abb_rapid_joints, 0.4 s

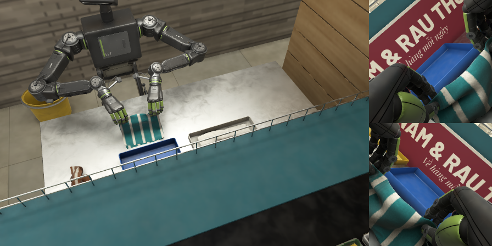R joints 73 43 -78 121 -155 64 -113, 527 -70 967, 39 14 -91, 86 31 41, 0, tips 18 43 122, 23 57 125, 4 56 124, -13 52 122, -28 54 109. L joints 70 44 -74 120 -154 64 -117, 531 79 967, 38 -14 -91, -86 31 -41, 1, tips 17 -42 123, 21 -59 126, 4 -58 125, -12 -53 122, -28 -53 109. Torso joints 384. Base. Camera 1592 -105 2164, -61 20 -77, 34 94 -2
T_ROB_R: MoveAbsJ [73.1,43.3,-78.3,121.0,-154.6,64.1,-113.4], vmax, fine, tool0;
T_ROB_R: g_MoveTo 0.0;
T_ROB_R: Set_thumb [17.6,42.6,122.3];
T_ROB_R: Set_index [22.7,57.0,125.2];
T_ROB_R: Set_middle [3.9,56.3,124.3];
T_ROB_R: Set_ring [-12.6,51.6,122.1];
T_ROB_R: Set_little [-27.6,54.0,109.3];
T_ROB_L: MoveAbsJ [69.9,44.0,-74.4,120.5,-153.8,63.7,-117.0], vmax, fine, tool0;
T_ROB_L: g_MoveTo 1.1;
T_ROB_L: Set_thumb [17.3,-42.5,122.5];
T_ROB_L: Set_index [21.1,-59.3,125.7];
T_ROB_L: Set_middle [3.6,-57.7,125.1];
T_ROB_L: Set_ring [-12.4,-52.6,121.8];
T_ROB_L: Set_little [-27.7,-53.5,108.7];
Set_torso [384.0];
Set_base [0.0,0.0,0.0];

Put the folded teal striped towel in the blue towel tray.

T_ROB_R: MoveAbsJ [71.0,42.4,-81.1,121.7,-150.7,67.1,-114.0], vmax, fine, tool0;
T_ROB_R: Set_thumb [18.7,66.5,110.2];
T_ROB_R: Set_index [20.2,40.2,118.0];
T_ROB_R: Set_middle [4.2,49.8,121.3];
T_ROB_R: Set_ring [-12.6,51.5,122.0];
T_ROB_R: Set_little [-27.6,53.4,109.3];
T_ROB_L: MoveAbsJ [67.8,43.4,-77.2,121.4,-150.5,67.2,-117.1], vmax, fine, tool0;
T_ROB_L: g_MoveTo 0.0;
T_ROB_L: Set_thumb [18.5,-66.2,111.1];
T_ROB_L: Set_index [20.0,-41.2,118.5];
T_ROB_L: Set_middle [4.3,-49.0,121.1];
T_ROB_L: Set_ring [-12.3,-51.8,121.6];
T_ROB_L: Set_little [-27.6,-53.4,108.7];
